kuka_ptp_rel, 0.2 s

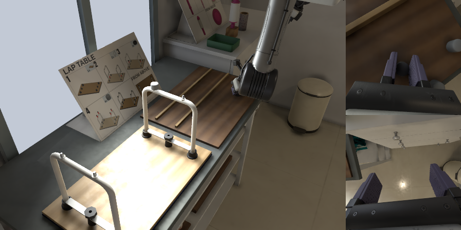R joints -56 41 14 137 -152 55 15, 201 -378 216, 42 6 -91, 14 -99 0, 94. L joints -6 32 -68 103 -24 -40 -131, 211 65 35, 49 -39 -78, -63 -78 0, 25. Torso joints 541. Base. Camera -226 1188 760, 46 -65 -60, -81 -58 1

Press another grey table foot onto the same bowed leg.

R: PTP_REL {A1 0.03, A2 -0.03, A3 -0.06, A4 0.00, A5 -0.04, A6 0.02, A7 0.00}
L: PTP_REL {A1 0.07, A2 0.42, A3 -0.12, A4 1.09, A5 0.38, A6 -0.72, A7 -0.26}
L: GRIP(0.1)
